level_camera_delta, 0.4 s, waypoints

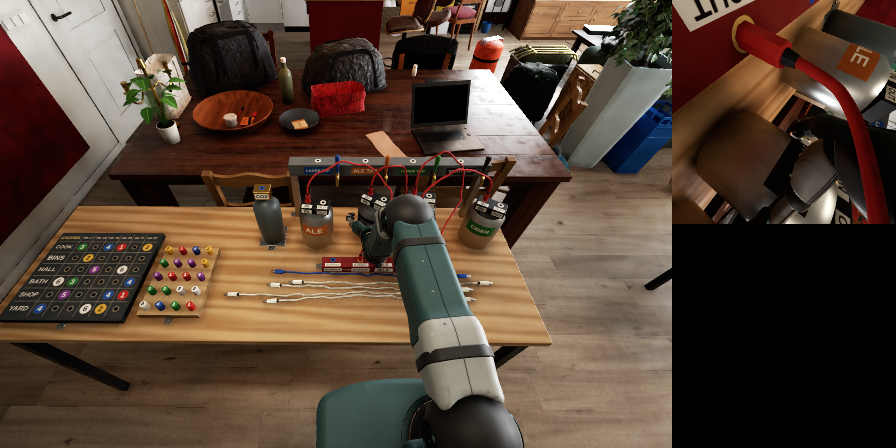R 132 854 748, 52 35 78, -85 14 51, 96, tips 18 -24 117, 22 122 114, 5 123 115. Base. Camera 949, 0 76 65, 100 0 0

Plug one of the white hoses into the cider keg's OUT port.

R471386389475512533500t497498499i499498502m500497502 B500500500
